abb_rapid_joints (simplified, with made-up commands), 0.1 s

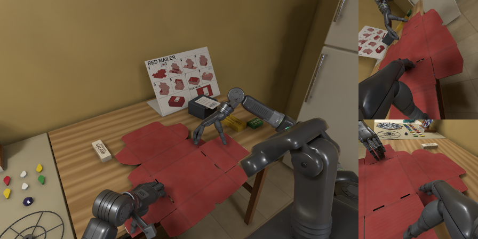R joints 95 41 -59 78 110 -84 -5, 566 -151 884, -40 26 -88, 61 79 -4, 96, tips 15 -13 123, 21 106 124, 5 110 124, -12 108 121, -28 105 102. L joints 63 64 -28 129 91 -75 -16, 440 201 845, 18 -2 -98, -38 92 -8, 96, tips 17 29 113, 20 -117 116, 3 -121 114, -13 -123 111, -28 -118 91. Torso joints 119. Base. Camera 32 328 1496, 70 -43 -57, -53 -85 -2
T_ROB_R: MoveAbsJ [95.4,41.0,-58.8,77.9,110.3,-84.4,-5.1], v10, fine, tool0;
T_ROB_R: g_MoveTo 96.0;
T_ROB_R: Set_thumb [14.7,-13.4,122.6];
T_ROB_R: Set_index [21.0,106.0,124.1];
T_ROB_R: Set_middle [4.7,110.0,124.4];
T_ROB_R: Set_ring [-12.2,108.3,120.6];
T_ROB_R: Set_little [-27.9,104.7,102.0];
T_ROB_L: MoveAbsJ [62.7,64.0,-28.0,128.5,91.3,-75.3,-15.6], v10, fine, tool0;
T_ROB_L: g_MoveTo 96.0;
T_ROB_L: Set_thumb [16.7,29.1,113.1];
T_ROB_L: Set_index [19.8,-116.9,115.7];
T_ROB_L: Set_middle [2.8,-121.1,114.4];
T_ROB_L: Set_ring [-12.5,-123.2,111.2];
T_ROB_L: Set_little [-28.4,-118.0,91.4];
Set_torso [119.2];
Set_base [0.0,0.0,0.0];

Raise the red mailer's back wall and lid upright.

T_ROB_R: MoveAbsJ [95.7,40.8,-58.8,77.8,110.2,-84.7,-5.0], v30, fine, tool0;
T_ROB_R: Set_index [21.8,107.7,123.8];
T_ROB_R: Set_middle [4.7,109.0,124.4];
T_ROB_R: Set_ring [-12.1,108.5,120.5];
T_ROB_R: Set_little [-28.0,105.9,101.6];
T_ROB_L: MoveAbsJ [58.9,64.8,-27.3,128.1,91.9,-71.4,-18.8], v200, fine, tool0;
T_ROB_L: Set_thumb [15.6,29.3,112.9];
T_ROB_L: Set_index [20.8,-119.9,114.7];
T_ROB_L: Set_middle [4.2,-120.3,115.7];
T_ROB_L: Set_ring [-12.6,-123.9,110.5];
T_ROB_L: Set_little [-28.4,-119.4,90.4];
Set_torso [118.2];
Set_base [0.0,-0.2,0.0];
